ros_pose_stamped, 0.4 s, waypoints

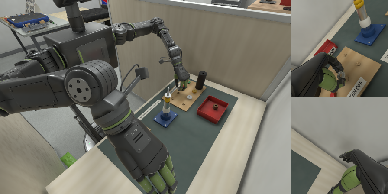R 653 -244 310, 0 0 -100, 100 0 0, 96, tips 15 -12 123, 21 106 124, 4 106 125, -13 107 122, -28 104 102. L 433 328 61, 2 -1 -100, -93 37 -2, 21, tips 16 -29 124, 23 -64 125, 6 -67 125, -10 -40 63, -21 -39 57. Base. Camera 739 -344 645, -49 55 -68, 77 64 -3
right_pose: {position: {x: 0.6533, y: -0.2435, z: 0.3102}, orientation: {x: -0.707, y: -0.707, z: 0.002, w: 0.001}}
right_gripper: {position: 0.0960}
right_thumb: {thumb_x: 0.0149, thumb_y: -0.0120, thumb_z: 0.1231}
right_index: {index_x: 0.0211, index_y: 0.1057, index_z: 0.1242}
right_middle: {middle_x: 0.0039, middle_y: 0.1063, middle_z: 0.1253}
right_ring: {ring_x: -0.0126, ring_y: 0.1067, ring_z: 0.1216}
right_little: {little_x: -0.0282, little_y: 0.1044, little_z: 0.1022}
left_pose: {position: {x: 0.4328, y: 0.3285, z: 0.0614}, orientation: {x: -0.560, y: 0.828, z: -0.011, w: 0.005}}
left_gripper: {position: 0.0210}
left_thumb: {thumb_x: 0.0155, thumb_y: -0.0294, thumb_z: 0.1240}
left_index: {index_x: 0.0232, index_y: -0.0641, index_z: 0.1249}
left_middle: {middle_x: 0.0061, middle_y: -0.0667, middle_z: 0.1249}
left_ring: {ring_x: -0.0098, ring_y: -0.0402, ring_z: 0.0635}
left_little: {little_x: -0.0212, little_y: -0.0395, little_z: 0.0568}
base: {forward: 0.0000, left: 0.0000, turn_left: 0.000}

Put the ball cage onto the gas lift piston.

right_pose: {position: {x: 0.6533, y: -0.2441, z: 0.3102}, orientation: {x: -0.707, y: -0.707, z: 0.001, w: 0.001}}
left_pose: {position: {x: 0.4455, y: 0.2747, z: 0.1390}, orientation: {x: -0.560, y: 0.829, z: -0.011, w: 0.005}}
left_gripper: {position: 0.0063}
left_thumb: {thumb_x: 0.0153, thumb_y: -0.0343, thumb_z: 0.1230}
left_index: {index_x: 0.0238, index_y: -0.0628, index_z: 0.1253}
left_middle: {middle_x: 0.0061, middle_y: -0.0630, middle_z: 0.1236}
left_ring: {ring_x: -0.0098, ring_y: -0.0402, ring_z: 0.0598}
left_little: {little_x: -0.0212, little_y: -0.0404, little_z: 0.0540}
base: {forward: -0.0003, left: 0.0002, turn_left: 0.000}
